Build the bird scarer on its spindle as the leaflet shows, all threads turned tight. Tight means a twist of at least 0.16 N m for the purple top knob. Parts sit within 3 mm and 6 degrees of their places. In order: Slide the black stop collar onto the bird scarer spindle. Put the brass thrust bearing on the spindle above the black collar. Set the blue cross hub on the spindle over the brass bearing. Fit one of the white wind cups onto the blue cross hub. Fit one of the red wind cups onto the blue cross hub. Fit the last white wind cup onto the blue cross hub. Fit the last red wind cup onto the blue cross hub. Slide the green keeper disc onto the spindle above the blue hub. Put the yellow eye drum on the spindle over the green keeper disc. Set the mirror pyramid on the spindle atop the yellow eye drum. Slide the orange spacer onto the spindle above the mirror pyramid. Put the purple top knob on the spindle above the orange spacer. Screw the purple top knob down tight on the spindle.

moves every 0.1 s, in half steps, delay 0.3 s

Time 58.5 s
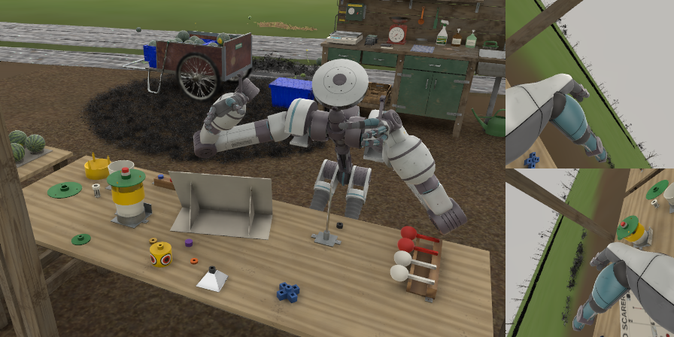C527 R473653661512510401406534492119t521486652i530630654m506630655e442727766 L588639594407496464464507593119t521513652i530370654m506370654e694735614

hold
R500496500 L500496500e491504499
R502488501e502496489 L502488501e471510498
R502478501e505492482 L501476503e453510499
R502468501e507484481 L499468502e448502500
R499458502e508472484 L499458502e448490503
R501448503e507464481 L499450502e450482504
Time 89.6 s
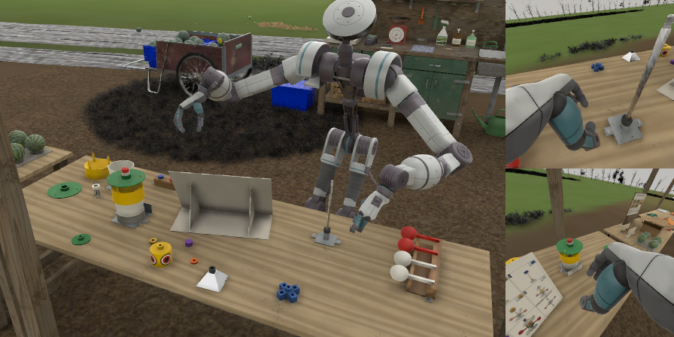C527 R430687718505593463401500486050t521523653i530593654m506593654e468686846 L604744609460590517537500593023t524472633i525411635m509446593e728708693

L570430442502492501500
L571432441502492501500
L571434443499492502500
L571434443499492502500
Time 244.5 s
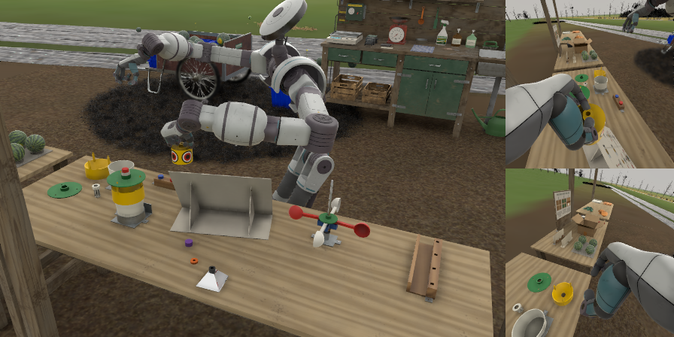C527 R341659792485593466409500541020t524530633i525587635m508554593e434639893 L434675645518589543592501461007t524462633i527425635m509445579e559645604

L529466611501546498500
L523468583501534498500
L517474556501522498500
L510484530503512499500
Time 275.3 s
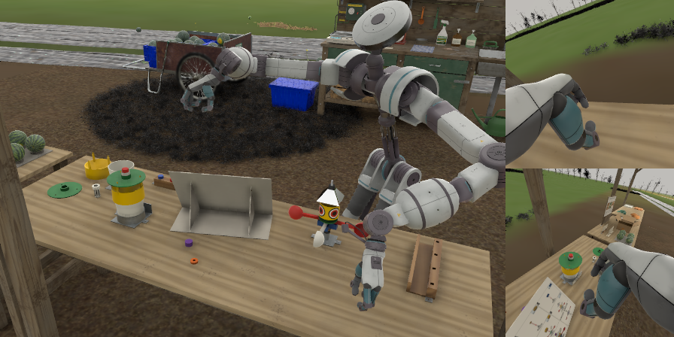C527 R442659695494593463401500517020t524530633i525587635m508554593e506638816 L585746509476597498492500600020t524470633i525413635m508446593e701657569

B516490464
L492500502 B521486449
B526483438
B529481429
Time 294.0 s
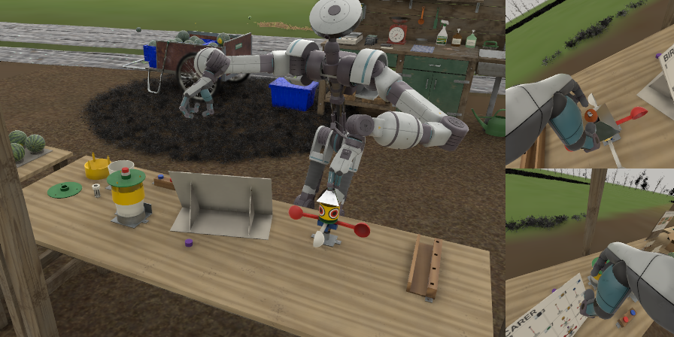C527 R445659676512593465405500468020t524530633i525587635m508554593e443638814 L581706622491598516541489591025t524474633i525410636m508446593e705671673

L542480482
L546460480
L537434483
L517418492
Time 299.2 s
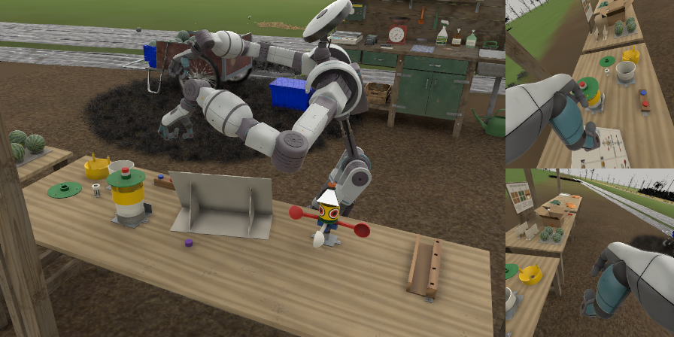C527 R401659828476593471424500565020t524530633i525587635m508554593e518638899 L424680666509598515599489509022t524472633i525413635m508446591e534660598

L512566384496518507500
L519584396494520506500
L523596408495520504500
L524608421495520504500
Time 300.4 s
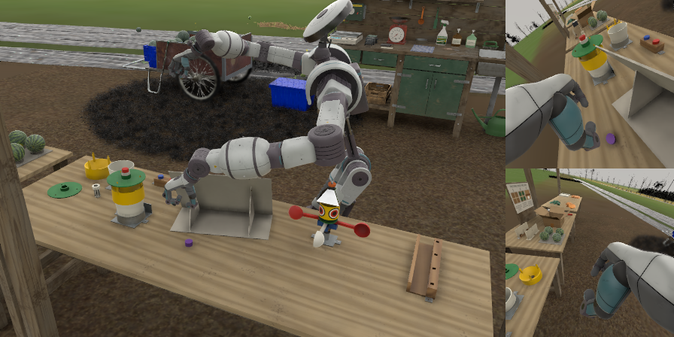C527 R401659828476593472424500565020t524530633i525587635m508554593e518638899 L434731615503600503595498468023t524472633i525411635m508446593e564648586

L512604496498510503500
L506572499499506502500
L502544501
L500518500
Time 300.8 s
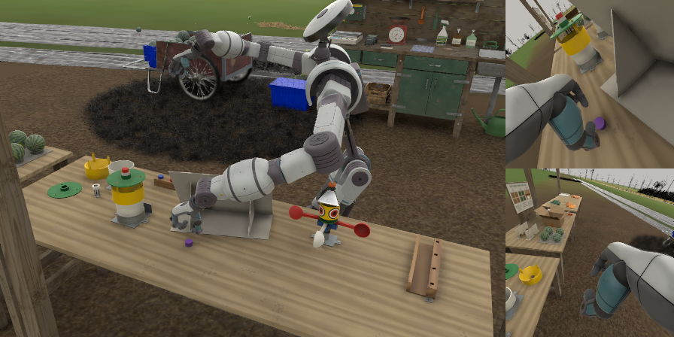C527 R401659828476593472424500565020t524530633i525587635m508554593e518638899 L438757612501600501591500458023t524472633i525411635m508446593e562656587

hold
hold
hold
hold
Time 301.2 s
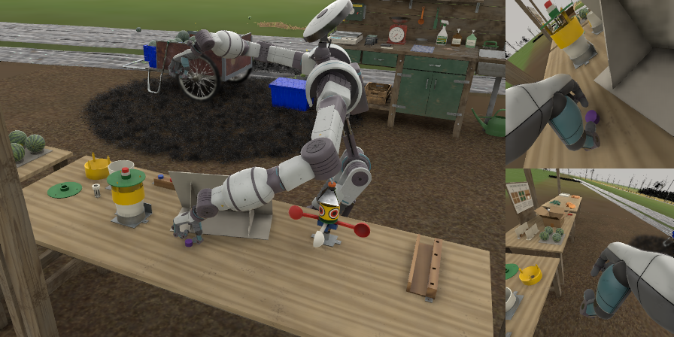C527 R401659828476593472424500565020t524530633i525587635m508554593e518638899 L438766612500600501590500456023t524472633i525411635m508446593e561662589

L500502500
L498506499
L499510497
L501510498
L501510498
L500512500
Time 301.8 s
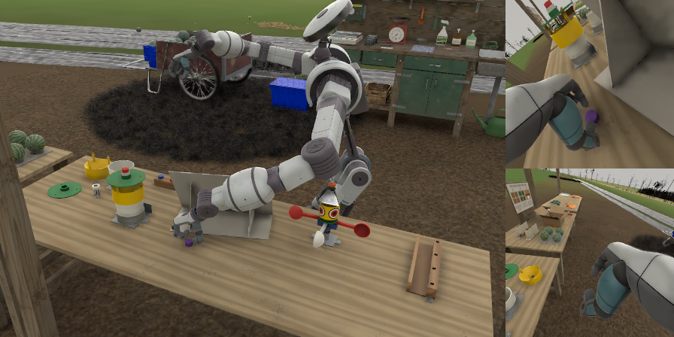C527 R401659828476593472424500565020t524530633i525587635m508554593e518638899 L438766612500600500590500456023t524472633i525411635m508446593e561663589

L500512500
L500512500
L500512500
L500512500
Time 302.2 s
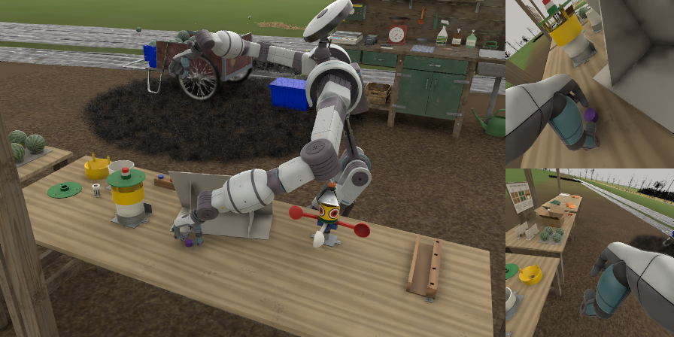C527 R401659828476593472424500565020t524530633i525587635m508554593e518638899 L438768611500600500590500456023t524472633i525411635m508446593e560664589

L500512500
L500510500
L500500500
hold
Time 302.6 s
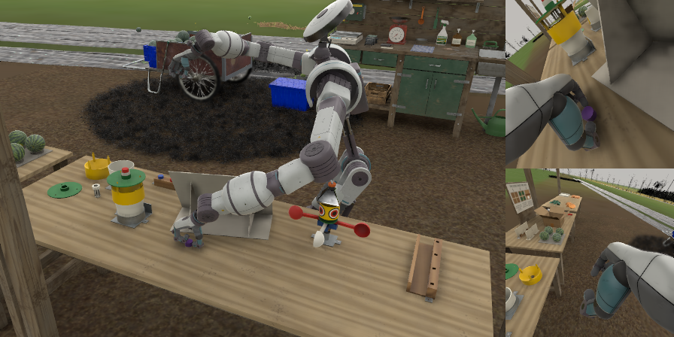C527 R401659828476593472424500565020t524530633i525587635m508554593e518638899 L438771611500600500590500456023t524472633i525411635m508446593e560666590

hold
hold
hold
hold
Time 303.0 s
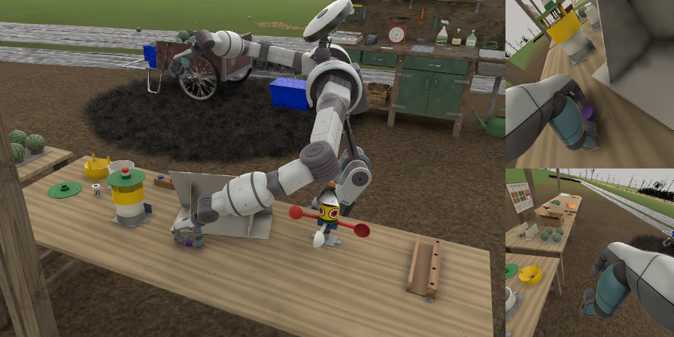C527 R401659828476593472424500565020t524530633i525587635m508554593e518638899 L438771611500600500590500456023t524472633i525412635m508446593e560666590

hold
Lt500497500i500504500
Lt500495500i500505500
L502502501
Li501505500
Li501505500
Lt500499500
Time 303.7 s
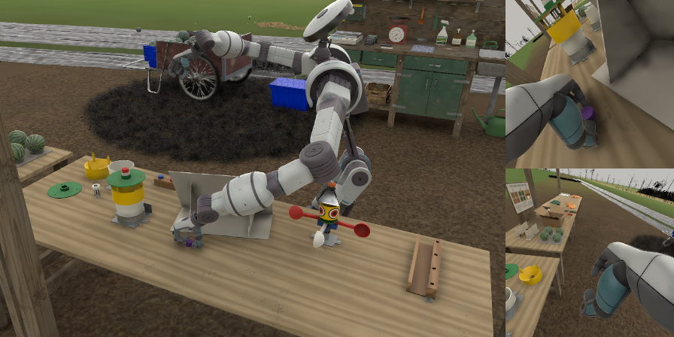C527 R401659828476593472424500565020t524530633i525587635m508554593e518638899 L438771611500600500590500456018t524469633i525415635m508446593e560666590

Lt500501500i500501500
Lt500498499i500502499m500500497
Lt501495498i501504498m500501496
Li501505498
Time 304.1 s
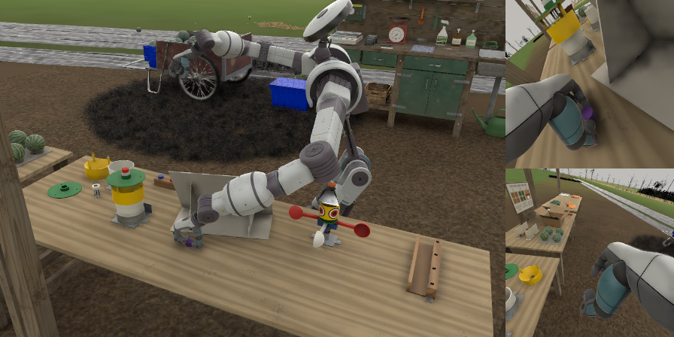C527 R401659828476593472424500565020t524530633i525587635m508554593e518638899 L438771612500600500590500456015t524468633i526419635m508446593e560666590

Lt501494498i501507498m500500496
Lm500500496
Lm500500496
Lm500500496
Lm500500496
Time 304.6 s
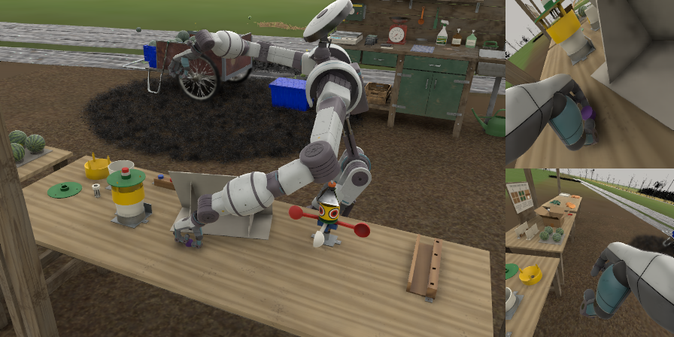C527 R401659828476593472424500565020t524530633i525587635m508554593e518638899 L438771612500600500590500456012t525466632i526420634m509446588e560666590

hold
L498494499m500500497
L500482500
L497460501m500499498
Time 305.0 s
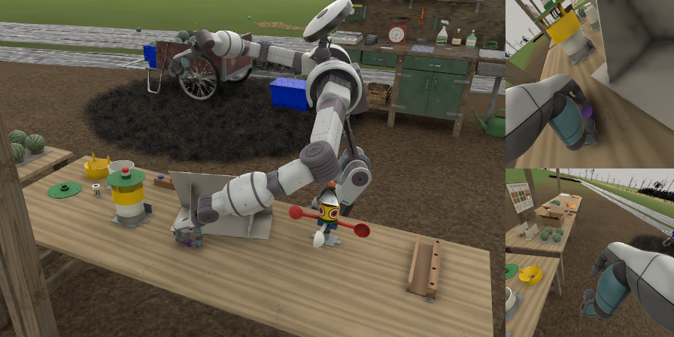C527 R401659828476593472424500565020t524530633i525587635m508554593e518638899 L438771612500600500590500456012t525465632i526420635m509446583e560666590

L498438503500502500500
L491418506500504500500t500495499m500498498
L484402514500504500500
L474394522500506500500
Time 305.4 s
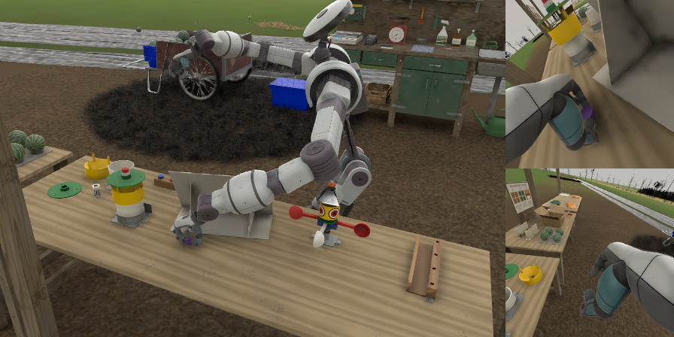C527 R401659827476593472424500565020t524530633i525587635m508554593e518638899 L438768612500600500590500456012t525465632i526420635m509446580e561664589

L468392525500508500500
L464398531501508498500
L458398533501508498500
L455400538500508500500
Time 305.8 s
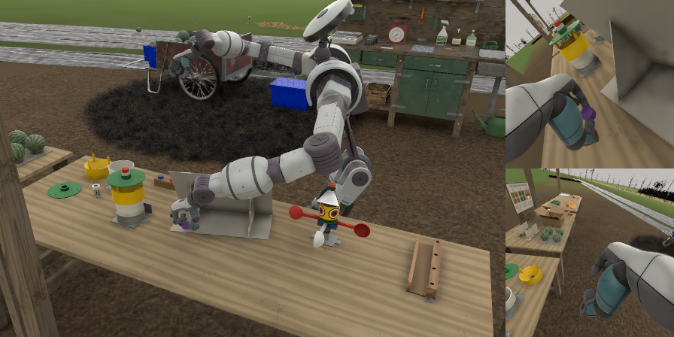C527 R401659828476593472424500565020t524530633i525587635m508554593e518638899 L435748614500600500589500454013t525465633i526420635m509444578e562656587

L454404539500508500500
L454406547500508500500e453512515
L452410553501508498500
L457412560500508500500
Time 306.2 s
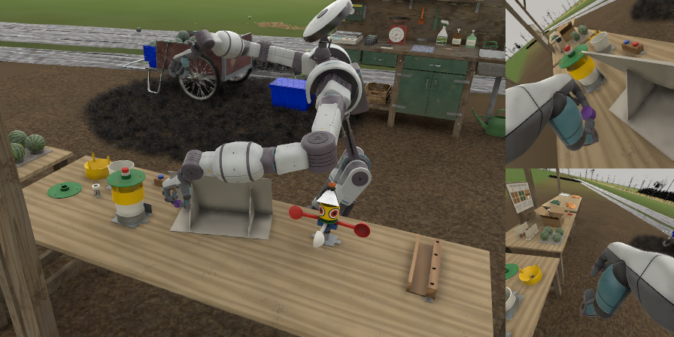C527 R401659827476593472424500565020t524530633i525587635m508554593e518638899 L427727621500600500586500449013t525465633i526420635m509444578e558656588

L465420570500508500500
L484424577500506500500
L505430586500506500500
L521440582500506500500
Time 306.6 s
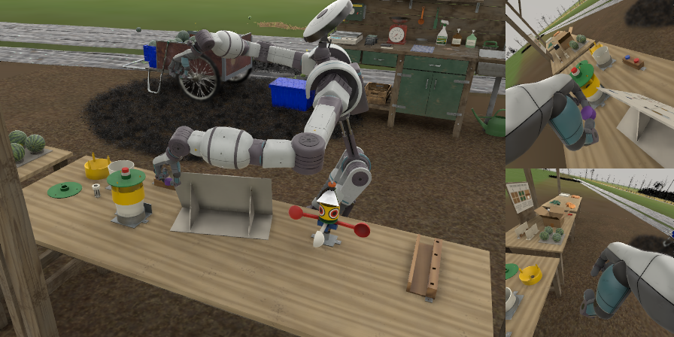C527 R401659828476593472424500565020t524530633i525587635m508554593e518638899 L418709631500600500583500444013t525465633i526420635m509444578e548659592

L528452575502506501500
L526466557
L518478535501502498500
L508488517
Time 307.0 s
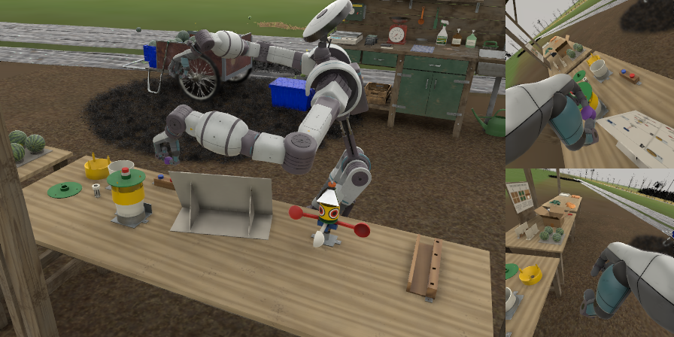C527 R401659828476593472424500565020t524530633i525587635m508554593e518638899 L418694648500600499580500440013t524465633i526420635m509444578e541660595

hold
hold
L500500500
hold
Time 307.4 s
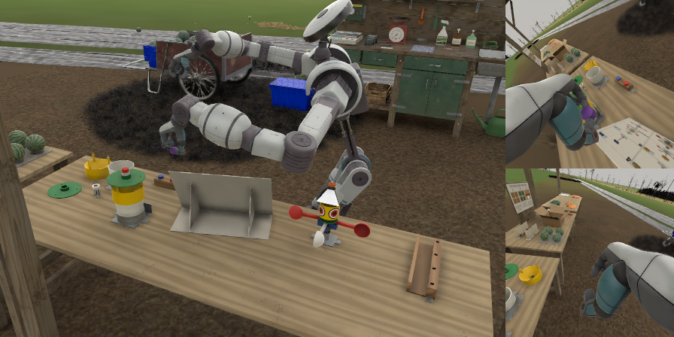C527 R401659828476593472424500565020t524530633i525587635m508554593e518638899 L422689656500600500579500439013t524465633i526420635m509444578e541659595

B500499503
B499496509
B497491519
B496486530
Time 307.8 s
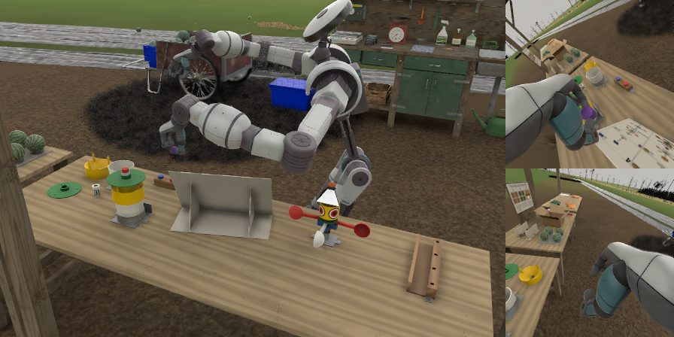C527 R401659827476593472424500565020t524530633i525587635m508554593e518638899 L422689656500600500579500439013t524465633i526420635m509444578e541659595

B495482540
B494478549
B493474557
B493471564
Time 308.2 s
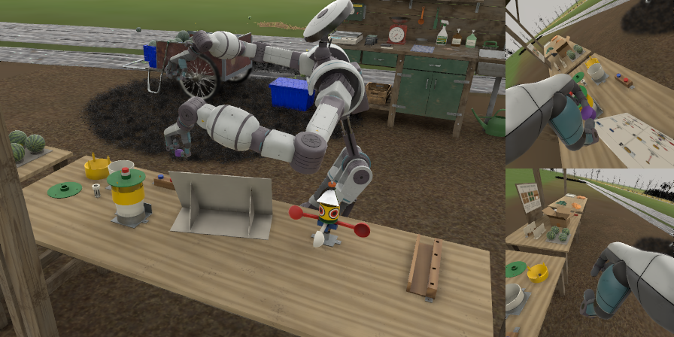C527 R398659818478593470420500560020t524530633i525587635m508554593e512638898 L429689649501600500583500444013t524465633i526420635m509444578e550660595

B492468570
B492465576
B492463580
B492462583
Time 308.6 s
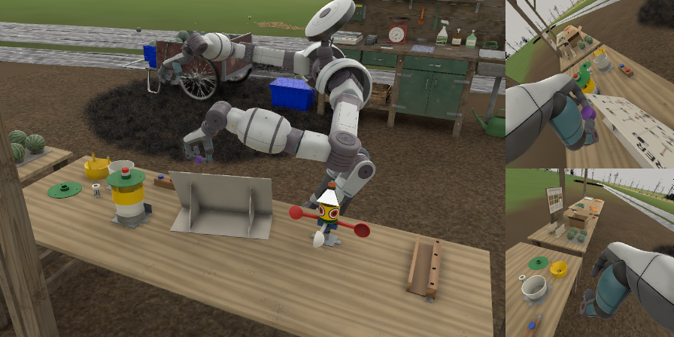C527 R394659794483593467411500545020t524530633i525587635m508554593e494638892 L453689632500600500591500459013t524465633i526420635m509444578e579659598

B491461585
B491461586
B491461585
B491462583
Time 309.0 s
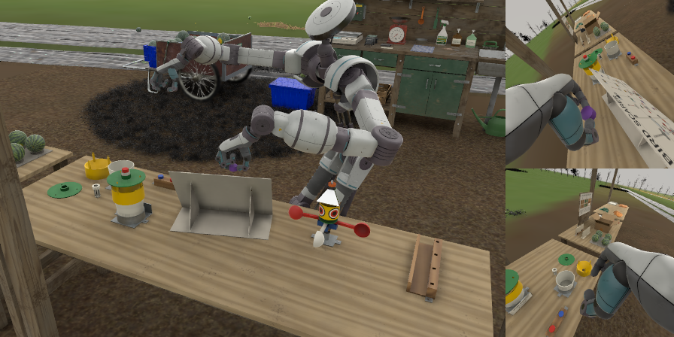C527 R394659760491593464403500524020t524530633i525587635m508554593e470638879 L489689616500600500598500481013t524465633i526420635m509444578e618659612

B491463581
B492465576
B493468571
B493471564
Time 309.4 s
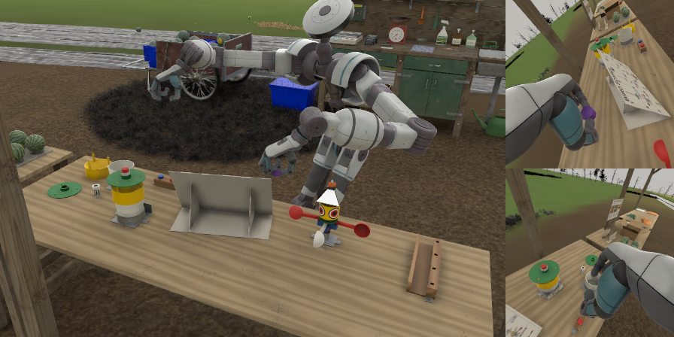C527 R404659726500593463400500500020t524530633i525587635m508554593e449638859 L530689609500600500600500505013t524465633i526420635m509444578e657659635

B494474557
B494478548
B495482540
B496486530
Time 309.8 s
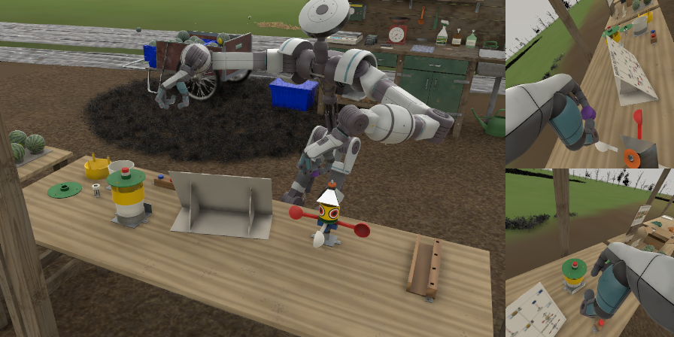C527 R417659700507593464402500480020t524530633i525587635m508554593e434638838 L564689610500600500597500524013t524465633i526420635m509444578e684659662

B498491521
B499496510
hold
hold
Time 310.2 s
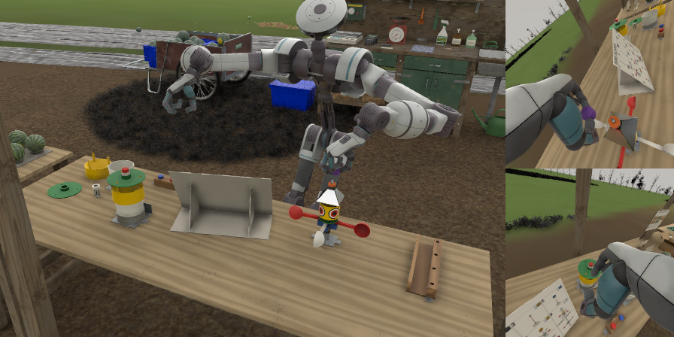C527 R426659687511593464405500470020t524530633i525587635m508554593e428638825 L582689614500600500594500535013t524465633i526420635m509444578e697659680

hold
hold
hold
hold
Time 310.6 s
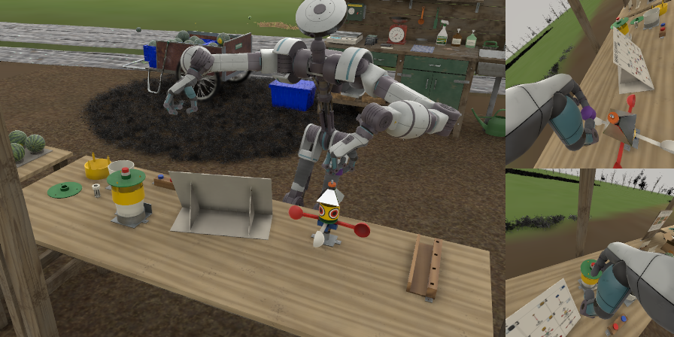C527 R427659686511593465405500469020t524530633i525587635m508554593e427638823 L583689613500600500594500535013t524465633i526420635m509444578e699659683

hold
L500508500
L500516500
L503530499
L503538499
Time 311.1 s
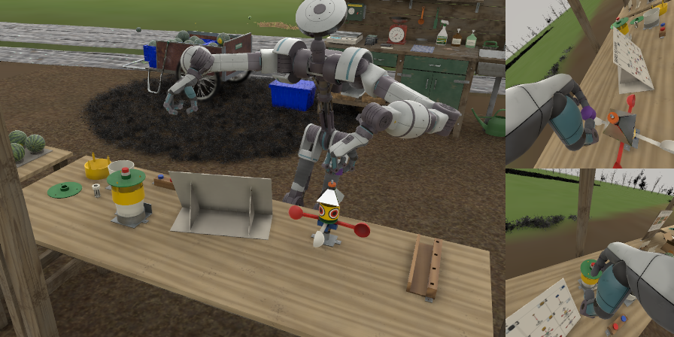C527 R427659686512593464405500469020t524530633i525587635m508554593e427638823 L583689614500600500594500535013t524465633i526420635m509444578e699659683

L501536498
L500524500
L500512500
hold
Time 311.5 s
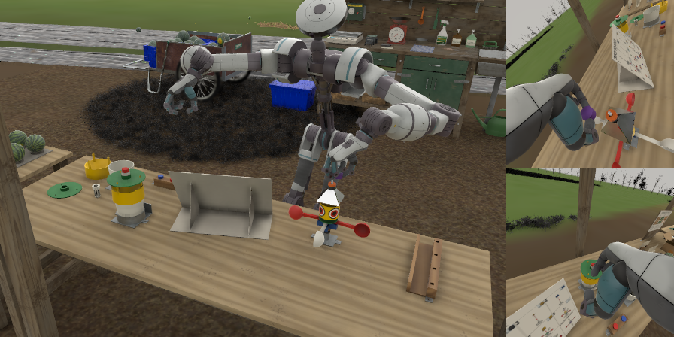C527 R427659686512593464405500469020t524530633i525587635m508554593e427638823 L584694614500600501593500535013t524465633i526420635m509444578e699661684

hold
hold
L496502510
L493504519
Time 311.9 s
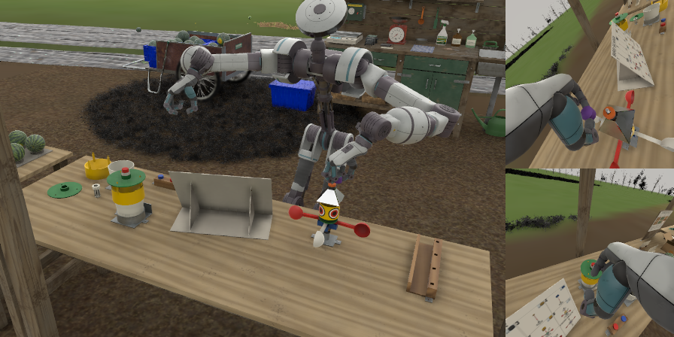C527 R427659686512593464405500469020t524530633i525587635m508554593e427638823 L584698614500600500594500535013t524465633i526420635m509444578e700661684

L489506533
L486506541501500503500
L488508537
L493508526
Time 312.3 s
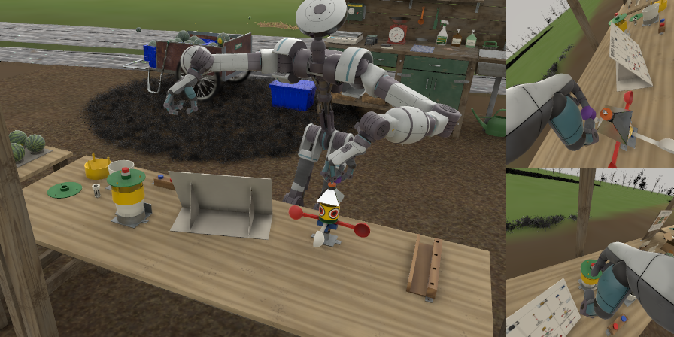C527 R427659686512593464405500469020t524530633i525587635m508554593e427638823 L583698616500600500593500535013t524465633i526420635m509444578e700661684

L497506512
hold
hold
hold
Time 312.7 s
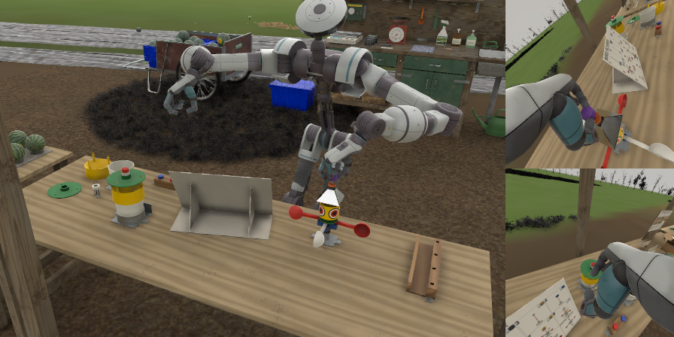C527 R427659686512593464405500469020t524530633i525587635m508554593e427638823 L581700623499600500594501535013t524465633i526420635m509444578e703660686

hold
L500502500
L500506500
L500510500
L500510500
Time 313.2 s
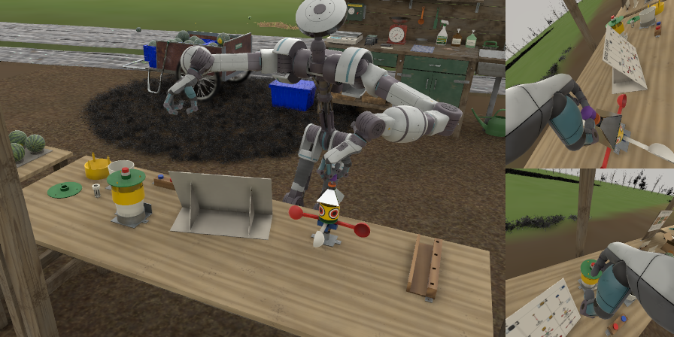C527 R427659686512593464405500469020t524530633i525587635m508554593e427638823 L581700623499600501594501535013t524465633i526420635m509444578e703660686

L500510500
L500510500
L500510500
L500510500
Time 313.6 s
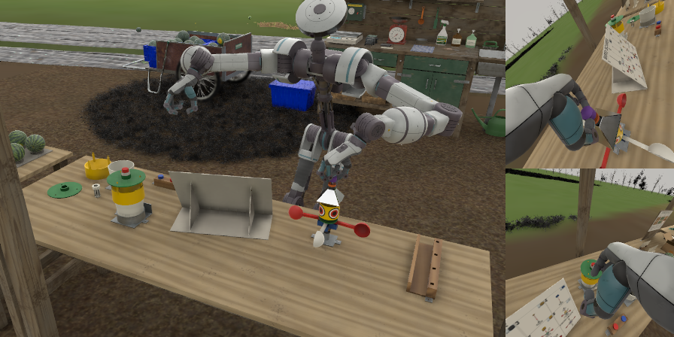C527 R427659686512593464405500469020t524530633i525587635m508554593e427638823 L580702623499600501594501535013t524465633i526420635m509444578e703661686

L500510500
L500500500
hold
hold
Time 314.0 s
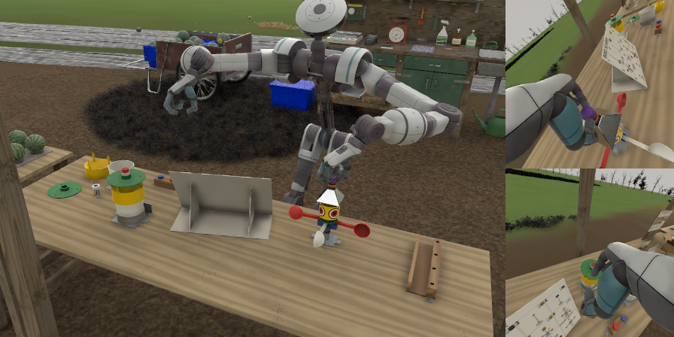C527 R427659686512593464405500469020t524530633i525587635m508554593e427638823 L580703623499600500593501535013t524465633i526420635m509444578e703661686

hold
hold
hold
L500500500500524500500
L499500502500548500500
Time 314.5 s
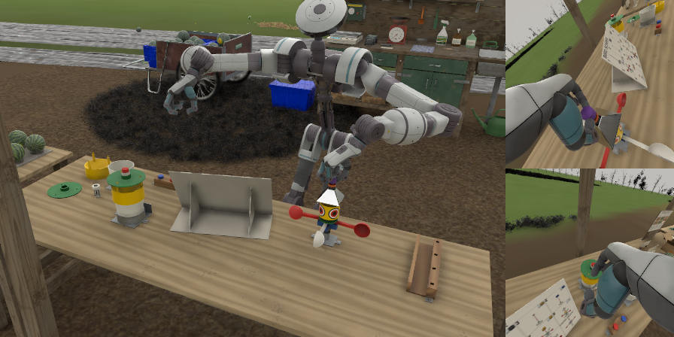C527 R427659686512593464405500469020t524530633i525587635m508554593e427638823 L580703623499600501594501535013t524465633i526420635m509444578e703661686

L497500501500572500500
L497500501500584500500
L497500501500596500500
L496500502500606500500
